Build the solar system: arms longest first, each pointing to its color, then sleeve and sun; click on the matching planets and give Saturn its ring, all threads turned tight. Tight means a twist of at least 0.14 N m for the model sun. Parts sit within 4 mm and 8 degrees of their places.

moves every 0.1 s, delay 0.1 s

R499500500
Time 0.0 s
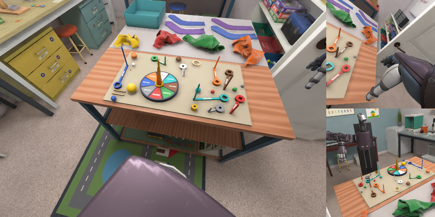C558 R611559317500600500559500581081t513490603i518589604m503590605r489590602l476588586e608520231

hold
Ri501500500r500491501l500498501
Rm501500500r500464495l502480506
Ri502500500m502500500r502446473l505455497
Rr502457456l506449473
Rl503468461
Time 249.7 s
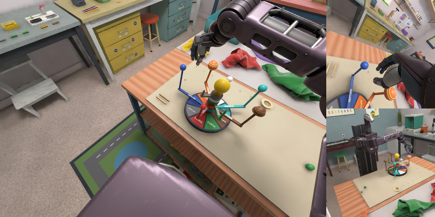C558 R539568347500600500475500597022t513522605i520557606m506557605r492534555l482533549e586534271

R553498473499495500500
R551501470499496500500
R548505466499496499500e533506460
R545507464500496499500e531506456
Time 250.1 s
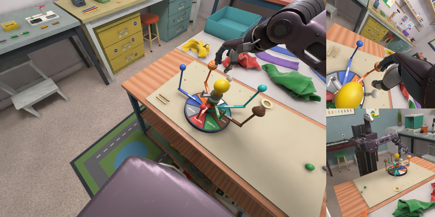C558 R560568335500600500469500595034t513516605i520563605m506563605r492534556l482533550e600537256

R543510461500496500500e528507454
R542513460499496500500
R540515460499496500500
R539518459499496500500
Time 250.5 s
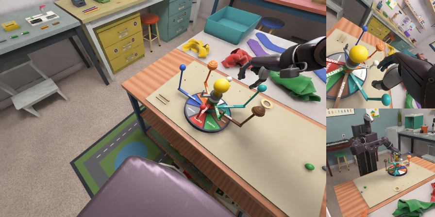C558 R578573319500600500464500593034t513516605i520563605m506563605r492534556l482533550e610542237

R539519459500496500500
R538520459500496500500
R538521460500496500500
R538522461499497499500
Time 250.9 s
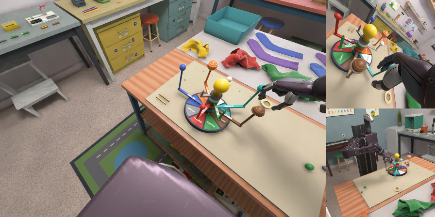C558 R594580303500600501458499591034t513516605i520563605m506563605r492534556l482533550e615548218

R538523461499497499500e501504461
R537524462499497500500
R538525462500496500500
R538526463500496500500
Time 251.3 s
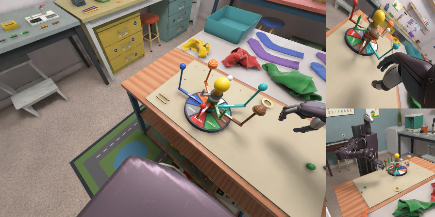C558 R609589287500600500454500589034t513516605i520563605m506563605r492534556l482533550e614550202

R539527463500496500500
R538526464499497499500
R539526464499497499500
R538526465500497499500e497502489
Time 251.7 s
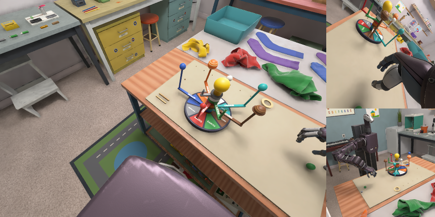C558 R625599273500600500450500587034t513516605i520563605m506563605r492534556l482533550e613553194

R532522471500497500500e498500494
R523517478500497499500
R511509489
R504503496
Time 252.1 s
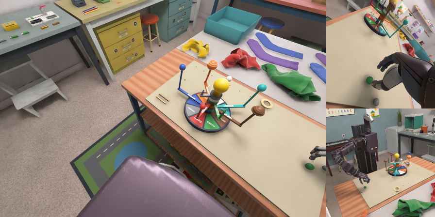C558 R636607263500600500447500585034t513516605i520563605m506563605r492534556l482533550e612554192

hold
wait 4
R498500501
hold
hold
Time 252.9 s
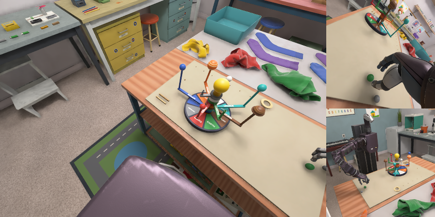C558 R636607263500600500447500585034t513516605i520563605m506563605r492534556l482533550e612554192

hold
R499508500
R499515500
R498521500500500501500
R499521500t500506500i500495500m500495500
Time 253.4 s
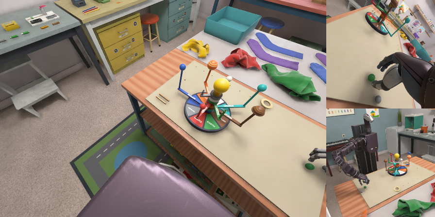C558 R636610263500600500447500585034t513516605i520563605m506563605r492534556l482533550e612556193

R499518500
R499513500i500494500m500495500
R499507500t500505500i500494500m500495500
Rt500504500i500494500m500495500
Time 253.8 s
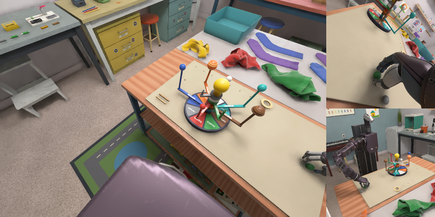C558 R636617263499600500447500585023t513522605i520557606m506557605r492534556l482533550e612558194

Rt500504500i500494500m500495500
Rt500501500i500498500m500499500
Rt501508498i499497499m500498499r500500499
R499501500t501514496i499494498m499495498r500500497l500500498
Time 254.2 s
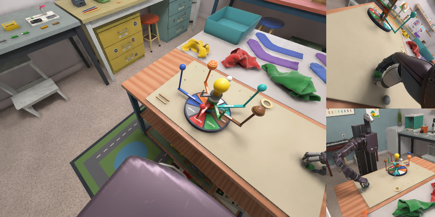C558 R636617263499600500447500585019t513522605i520553606m506554606r492534556l482533550e612558194

Rt502518494i498492497m499493497
Rt502516495l501500498
Rt502517495i498490497m500491497r500500498l501501498
R498495500i499490497r500500498
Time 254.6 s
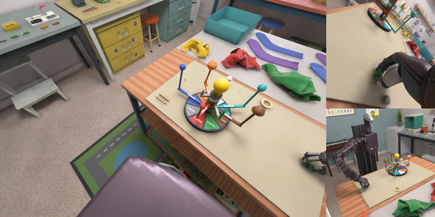C558 R636617263499600500447500585016t513525604i520553605m505554605r492534553l483533547e612558194

R496486501r500500498l500500498
R486476504
R472471509r500500498l500500498
R459470512499501500500
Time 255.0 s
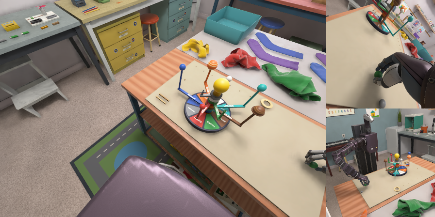C558 R630609265500600500447500585016t513525605i520552605m505554605r492534550l482533545e612555191

R452471514
R450473514500501500500r500501498l500501499
R448474513
R448475512500502501500
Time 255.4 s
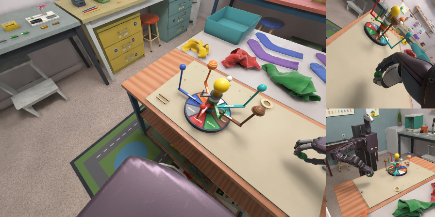C558 R611597270501600500448500586016t513525605i520552605m505554605r492534548l482534544e611552187

R447475512500502501500
R448476513500503501500e504490508
R448476514500503501500r499501499l500501499
R449477517500503501500
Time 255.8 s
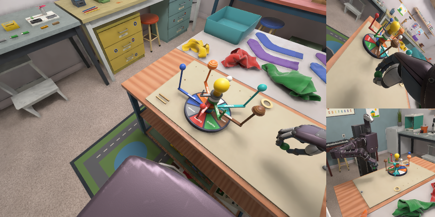C558 R590587275500600500452500588016t513525605i520552605m505554605r492535548l482535543e612548191

R449478521500503500500
R451480525500504500500
R452482530500505501500
R455485534500505501500
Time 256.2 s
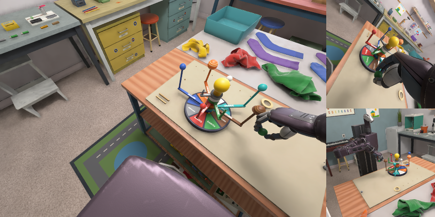C558 R571578285500600500456500590016t513525605i520552605m505554605r491535547l482536543e615546208

R457488538500505501500
R462491536500505500500
R469495529500504500500
R480497519501503500500
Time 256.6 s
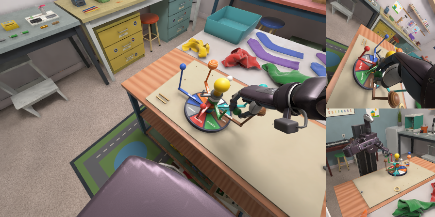C558 R556574298500600499462501592016t513525605i520552605m505554605r491535547l482536543e613542231

hold
hold
hold
R499501500
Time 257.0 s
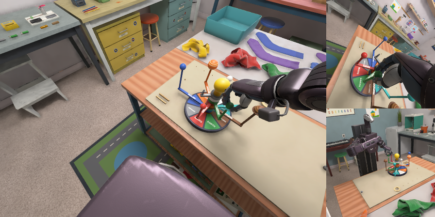C558 R554573300500600500463500593016t513525605i520552605m505554605r491535547l482536543e612542234

R498502501
R499506500
R499509499
R499510499
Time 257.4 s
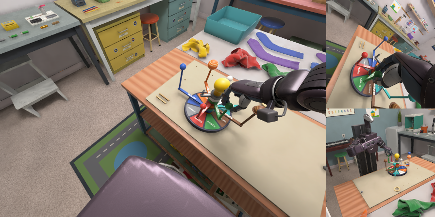C558 R554575300500600500463500593016t513525605i520552605m505554605r491535547l482536543e612543234

R499509500
R499508500
R499508500
hold
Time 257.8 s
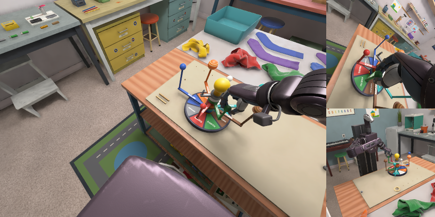C558 R554578300500600500463500593016t513525605i520552605m505554605r491535547l482536543e612545234

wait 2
Rt501509498i499496499m500496499
Rt500501500i500499500m500499500
Rt500498500i500502500m500502500
Rt500496500i500504500m500504500
